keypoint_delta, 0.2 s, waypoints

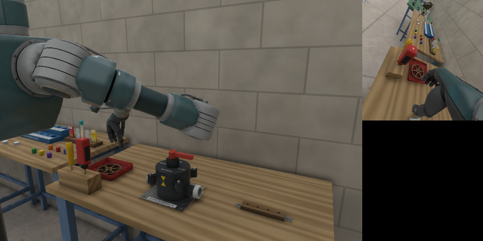R -258 317 934, 7 100 3, -60 2 80, 65, tips 15 9 125, 21 89 125, 4 88 125, -12 87 122, -27 89 109. Base. Camera 538, 0 24 97, 100 1 0

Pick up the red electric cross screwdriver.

R457478510500501510491500491t500499500i500497500m500498500r500500500l500500500 B500500500
